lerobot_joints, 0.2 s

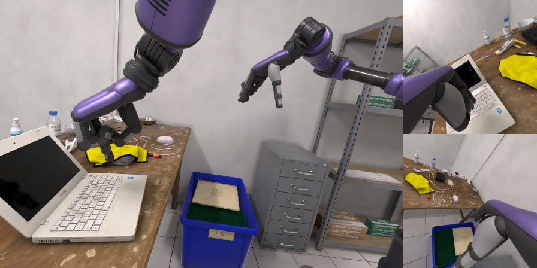R joints 109 11 -82 108 69 -99 93, 660 67 333, 0 0 -100, 100 0 0, 168, tips 26 -19 216, 37 182 218, 7 183 219, -22 184 213, -49 181 180. L joints -28 129 4 106 75 -47 105, 738 727 125, 3 -12 -99, -56 -82 8, 0, tips 37 -77 140, 30 -83 218, 10 -77 130, -17 -70 116, -39 -68 104. Torso joints 398. Camera 172 932 350, 68 -70 -22, -69 -71 13
{"right_j1.pos": 108.7, "right_j2.pos": 11.3, "right_j3.pos": -82.2, "right_j4.pos": 107.7, "right_j5.pos": 68.8, "right_j6.pos": -99.5, "right_j7.pos": 92.9, "right_grip.pos": 100, "right_thumb_x.pos": 26.2, "right_thumb_y.pos": -18.5, "right_thumb_z.pos": 216.2, "right_index_x.pos": 36.9, "right_index_y.pos": 182.3, "right_index_z.pos": 218.3, "right_middle_x.pos": 6.9, "right_middle_y.pos": 183.1, "right_middle_z.pos": 219.3, "right_ring_x.pos": -21.9, "right_ring_y.pos": 183.8, "right_ring_z.pos": 212.8, "right_little_x.pos": -49.1, "right_little_y.pos": 180.7, "right_little_z.pos": 180.0, "left_j1.pos": -27.5, "left_j2.pos": 128.9, "left_j3.pos": 4.1, "left_j4.pos": 105.5, "left_j5.pos": 75.4, "left_j6.pos": -46.8, "left_j7.pos": 105.3, "left_grip.pos": 0, "left_thumb_x.pos": 37.3, "left_thumb_y.pos": -77.5, "left_thumb_z.pos": 140.3, "left_index_x.pos": 30.2, "left_index_y.pos": -82.8, "left_index_z.pos": 217.7, "left_middle_x.pos": 10.5, "left_middle_y.pos": -76.5, "left_middle_z.pos": 129.9, "left_ring_x.pos": -17.4, "left_ring_y.pos": -70.2, "left_ring_z.pos": 115.7, "left_little_x.pos": -39.1, "left_little_y.pos": -68.0, "left_little_z.pos": 104.4, "t1.pos": 397.7}

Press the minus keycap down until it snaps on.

{"right_j1.pos": 108.7, "right_j2.pos": 11.3, "right_j3.pos": -82.1, "right_j4.pos": 107.6, "right_j5.pos": 68.8, "right_j6.pos": -99.5, "right_j7.pos": 92.9, "right_grip.pos": 100, "right_thumb_x.pos": 26.1, "right_thumb_y.pos": -18.5, "right_thumb_z.pos": 216.2, "right_index_x.pos": 36.9, "right_index_y.pos": 182.3, "right_index_z.pos": 218.3, "right_middle_x.pos": 6.9, "right_middle_y.pos": 183.1, "right_middle_z.pos": 219.3, "right_ring_x.pos": -22.0, "right_ring_y.pos": 183.8, "right_ring_z.pos": 212.8, "right_little_x.pos": -49.1, "right_little_y.pos": 180.7, "right_little_z.pos": 180.0, "left_j1.pos": -32.2, "left_j2.pos": 130.5, "left_j3.pos": 4.8, "left_j4.pos": 107.2, "left_j5.pos": 61.6, "left_j6.pos": -48.0, "left_j7.pos": 118.8, "left_grip.pos": 0, "left_thumb_x.pos": 37.3, "left_thumb_y.pos": -77.6, "left_thumb_z.pos": 140.4, "left_index_x.pos": 30.0, "left_index_y.pos": -83.6, "left_index_z.pos": 218.1, "left_middle_x.pos": 10.4, "left_middle_y.pos": -76.6, "left_middle_z.pos": 129.9, "left_ring_x.pos": -17.2, "left_ring_y.pos": -69.9, "left_ring_z.pos": 116.0, "left_little_x.pos": -39.2, "left_little_y.pos": -68.2, "left_little_z.pos": 104.6, "t1.pos": 397.5}
